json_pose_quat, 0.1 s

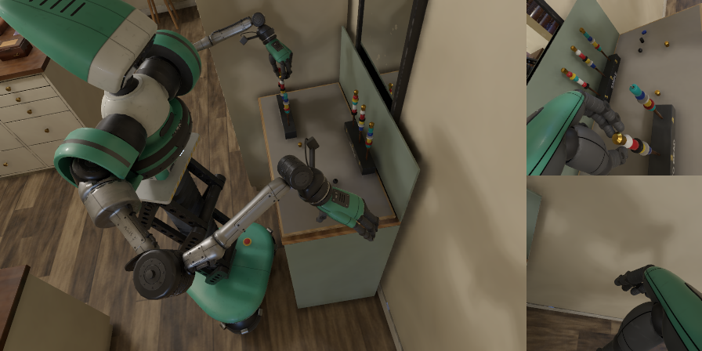R 578 -173 1158, 0 0 -100, 100 0 0, 96, tips 15 -12 123, 21 106 124, 4 106 125, -13 107 122, -28 104 102. L 268 523 1045, -1 0 -100, -84 55 0, 18, tips 14 -30 124, 24 -63 125, 7 -63 125, -10 -40 63, -21 -39 55. Base. Camera 580 -575 1865, -25 57 -78, 96 23 -14
{"right": {"position": [0.578, -0.173, 1.158], "rotation": [0.001, -0.707, -0.707, 0.000], "gripper": 0.096, "thumb": [0.015, -0.012, 0.123], "index": [0.021, 0.106, 0.124], "middle": [0.004, 0.106, 0.125], "ring": [-0.013, 0.107, 0.122], "little": [-0.028, 0.104, 0.102]}, "left": {"position": [0.268, 0.523, 1.045], "rotation": [0.003, 0.475, -0.880, 0.000], "gripper": 0.018, "thumb": [0.014, -0.030, 0.124], "index": [0.024, -0.063, 0.125], "middle": [0.007, -0.063, 0.125], "ring": [-0.010, -0.040, 0.063], "little": [-0.021, -0.039, 0.055]}, "base": [0.000, 0.000, 0.000]}

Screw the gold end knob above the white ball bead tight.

{"left": {"position": [0.268, 0.521, 1.045], "rotation": [0.003, 0.657, -0.754, 0.001], "thumb": [0.015, -0.030, 0.125], "middle": [0.007, -0.064, 0.125], "ring": [-0.010, -0.040, 0.065], "little": [-0.021, -0.038, 0.057]}}
